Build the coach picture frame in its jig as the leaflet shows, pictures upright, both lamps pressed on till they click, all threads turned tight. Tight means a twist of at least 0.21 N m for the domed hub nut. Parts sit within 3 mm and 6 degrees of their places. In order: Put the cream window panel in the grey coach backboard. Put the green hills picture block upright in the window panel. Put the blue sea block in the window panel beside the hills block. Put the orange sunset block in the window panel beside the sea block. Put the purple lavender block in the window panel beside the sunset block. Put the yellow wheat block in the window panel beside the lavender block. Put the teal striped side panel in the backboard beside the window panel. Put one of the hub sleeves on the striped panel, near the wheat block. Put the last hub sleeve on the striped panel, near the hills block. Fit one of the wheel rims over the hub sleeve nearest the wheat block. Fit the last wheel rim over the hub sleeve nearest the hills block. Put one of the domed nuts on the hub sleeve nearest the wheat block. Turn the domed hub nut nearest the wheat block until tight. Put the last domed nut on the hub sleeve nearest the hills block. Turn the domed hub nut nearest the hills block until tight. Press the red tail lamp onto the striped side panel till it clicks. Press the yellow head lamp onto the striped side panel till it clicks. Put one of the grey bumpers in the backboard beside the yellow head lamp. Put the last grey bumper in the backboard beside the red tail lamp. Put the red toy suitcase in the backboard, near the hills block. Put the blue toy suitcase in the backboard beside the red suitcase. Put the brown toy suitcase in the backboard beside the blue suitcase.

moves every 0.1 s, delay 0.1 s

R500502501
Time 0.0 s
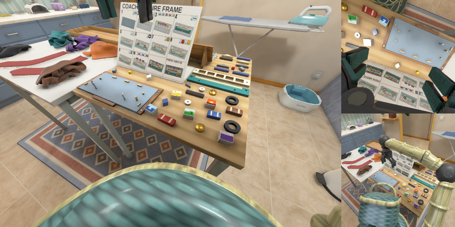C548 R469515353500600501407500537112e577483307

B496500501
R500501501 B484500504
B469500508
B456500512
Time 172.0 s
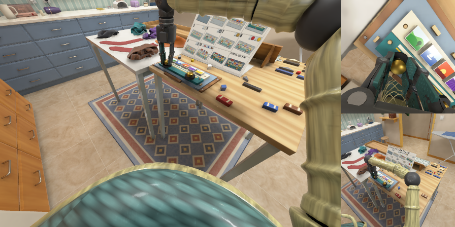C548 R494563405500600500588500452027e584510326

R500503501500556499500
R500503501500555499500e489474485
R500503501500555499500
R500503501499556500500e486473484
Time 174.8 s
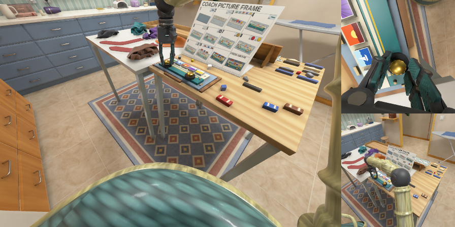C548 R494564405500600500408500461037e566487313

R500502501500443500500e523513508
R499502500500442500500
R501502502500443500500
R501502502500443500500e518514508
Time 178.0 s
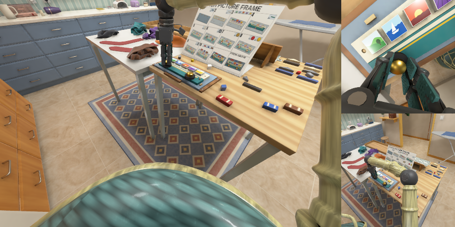C548 R494564405500600500458500409028e575496319

R501502501499557499500
R500502501500558499500e478473480
R501502501500558499500
R501502501500557500500
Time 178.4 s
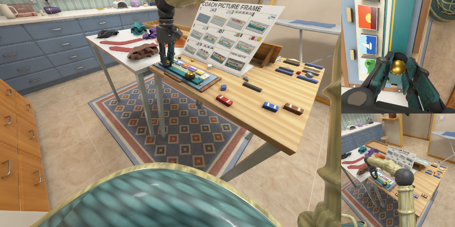C548 R494564405500600500404500473028e566487313

R500502501500558499500e471476478
R500502501500558499500
R501502502500555500500
R501502502500536499500
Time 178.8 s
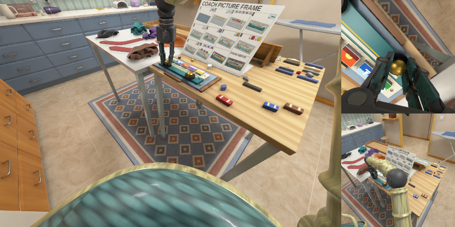C548 R494564405500600500411500545028e554480307

R501501502500514499500
hold
hold
R501501502500499500510
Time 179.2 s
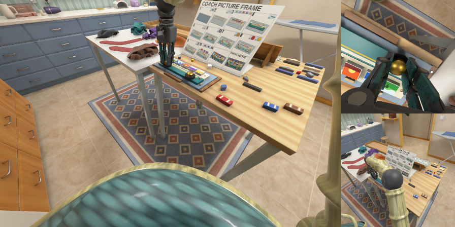C548 R494564405500600500417500556028e551479305

R501501502500499500509
hold
hold
R500502501500489500500
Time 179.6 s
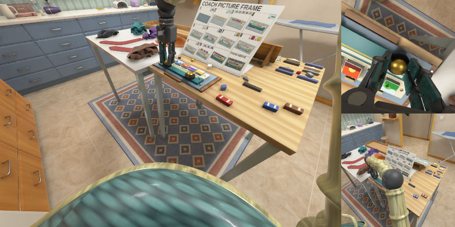C548 R495564405500600500417500556037e551479306

R500502501500467500500e519501502
R500502501500449500500
R500502501500443500500e530509508
R500502500500442500500
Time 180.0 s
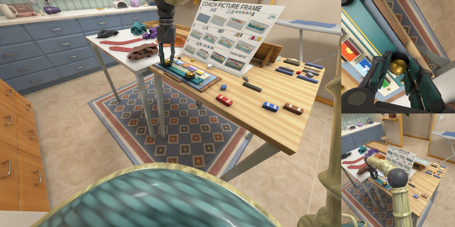C548 R494564405500600501401500484037e562484311

R501502501499442500500
R500502501499443500500e524513509
R500501501500443500500
R500502501500442501500e522515508
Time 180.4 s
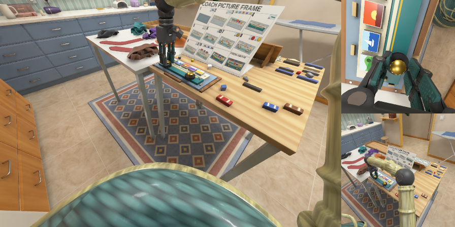C548 R495564405500600500439500421037e572492317

R500501501500442501500
R500503502500443500500e517515508
R500502501500444500500
R500502501499445500500e513514507
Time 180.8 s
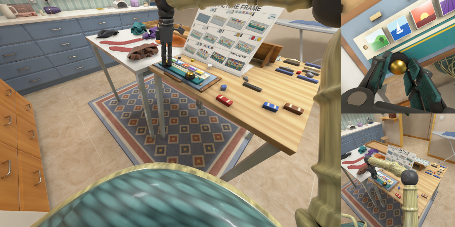C548 R494564405500600500520500402037e579502322

R500502501500445500500
R500502501500445500500e512514506
R501502500500446500500
R501502502499446500500e509514505
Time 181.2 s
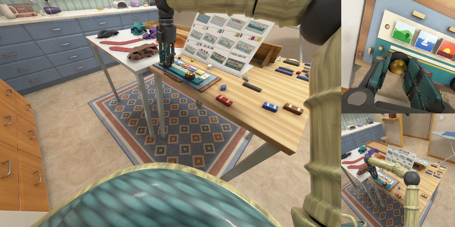C548 R495564405500600500590500456037e584510326

R500502501500445500500
R499502501500445500500e507513505
R500502501500446500500
R500502501499449500463e505511504
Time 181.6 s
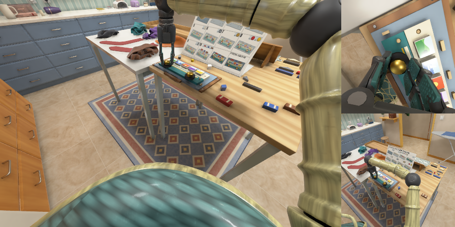C548 R495564405500600500594500535037e587518330

R500502501499465500500
R500502501500486500500
hold
R500502501500501500500
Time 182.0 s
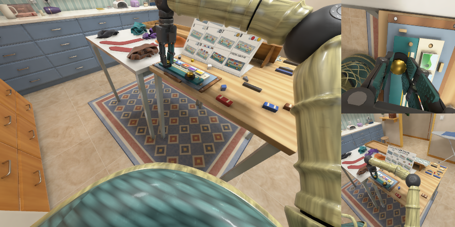C548 R495564405500600500584500554027e587521331

R500502501500518500500
R500502501500539500500e498483492
R500502501500550500500
R500502501500553500500e495477489
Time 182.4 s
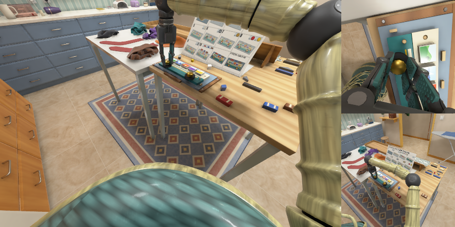C548 R494564405500600500600500500027e586517330

R500502501500555500500
R500502501500555500500e494475488
R500502501500555500500
R500502501500555500500e491475487
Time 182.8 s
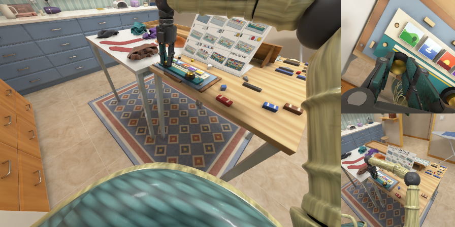C548 R494564405500600500568500427027e583509326

R500502501500555499500
R501502502500555500500e488474485
R501502501500555500500
R501502501499556499500e485473484
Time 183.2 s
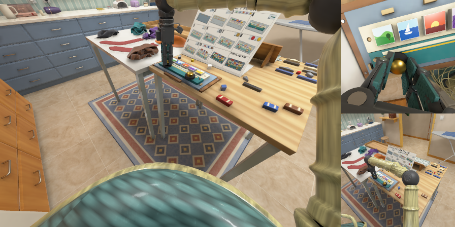C548 R494564405499600500493500400027e579500321

R500502501499557499500
R500502501500558499500e481472482
R500502501500558499500
R500502501500557500500
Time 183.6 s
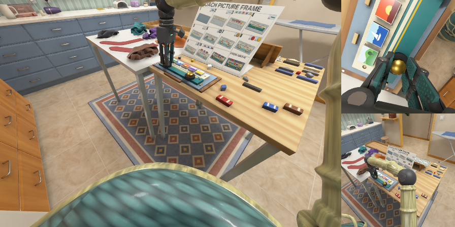C548 R494564405500600500420500440027e571491316

R501502501500557499500e475474479
R501502501500558499500
R501502501500558499500
R500502501500558499500e469477479
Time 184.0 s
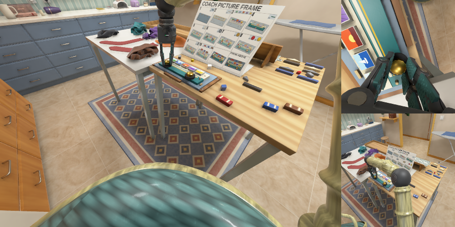C548 R495564405499600500402499522027e560483309

R500502502500551499500
R500502502500529499500
hold
hold
